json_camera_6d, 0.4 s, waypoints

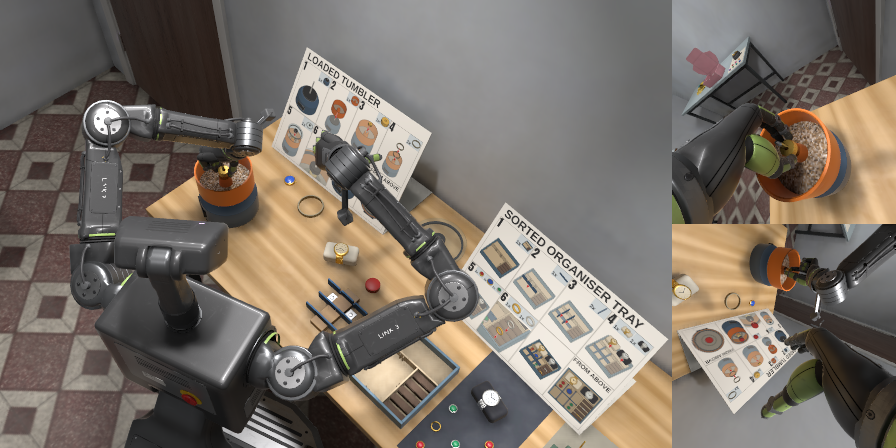R 33 -146 1527, 52 -22 83, -85 -15 50, 96, tips 15 -12 123, 21 106 124, 4 106 125, -13 107 122, -28 104 102. L -276 -135 1774, -2 56 83, 84 46 -29, 21, tips 15 -26 125, 24 -61 125, 6 -62 125, -10 -43 56, -22 -42 51. Base. Camera 1522, -1 -58 -82
{"right": {"position": [0.033, -0.146, 1.527], "rotation": [-0.015, 0.964, 0.265, -0.854, -0.150, 0.499], "gripper": 0.096, "thumb": [0.015, -0.012, 0.123], "index": [0.021, 0.106, 0.124], "middle": [0.004, 0.106, 0.125], "ring": [-0.013, 0.107, 0.122], "little": [-0.028, 0.104, 0.102]}, "left": {"position": [-0.276, -0.135, 1.774], "rotation": [0.547, -0.687, 0.478, 0.837, 0.464, -0.290], "gripper": 0.021, "thumb": [0.015, -0.026, 0.125], "index": [0.024, -0.061, 0.125], "middle": [0.006, -0.062, 0.125], "ring": [-0.010, -0.043, 0.056], "little": [-0.022, -0.042, 0.051]}, "base": [0.000, 0.000, 0.000]}

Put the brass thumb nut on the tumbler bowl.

{"right": {"position": [0.033, -0.146, 1.527], "rotation": [-0.014, 0.964, 0.266, -0.854, -0.150, 0.499], "gripper": 0.096, "thumb": [0.015, -0.012, 0.123], "index": [0.021, 0.106, 0.124], "middle": [0.004, 0.106, 0.125], "ring": [-0.013, 0.107, 0.122], "little": [-0.028, 0.104, 0.102]}, "left": {"position": [-0.275, -0.131, 1.779], "rotation": [0.772, -0.523, 0.360, 0.635, 0.651, -0.416], "gripper": 0.006, "thumb": [0.016, -0.041, 0.120], "index": [0.022, -0.054, 0.123], "middle": [0.006, -0.054, 0.122], "ring": [-0.010, -0.043, 0.056], "little": [-0.021, -0.042, 0.051]}, "base": [0.000, 0.000, 0.000]}
